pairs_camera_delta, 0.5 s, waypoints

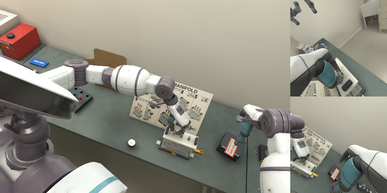R 364 130 795, -11 65 76, 34 -69 64, 59, tips 22 3 153, 21 113 155, 9 54 93. L 157 174 1045, -8 67 74, -81 -47 34, 3, tips 21 -41 153, 24 -73 154, 9 -56 78. Camera 1063, 11 -64 -76

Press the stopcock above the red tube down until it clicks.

R: position x=+0 y=+0 z=+0 grip=-1 thumb thumb_x=+0 thumb_y=-1 thumb_z=+0 index index_x=+0 index_y=+0 index_z=+0 middle middle_x=+0 middle_y=+0 middle_z=+0 | L: position x=+1 y=-3 z=-4 rotation rx=+0.2 ry=-1.0 rz=-1.2 grip=+4 thumb thumb_x=+1 thumb_y=+2 thumb_z=+0 index index_x=-1 index_y=-4 index_z=+0 middle middle_x=+0 middle_y=+0 middle_z=+6
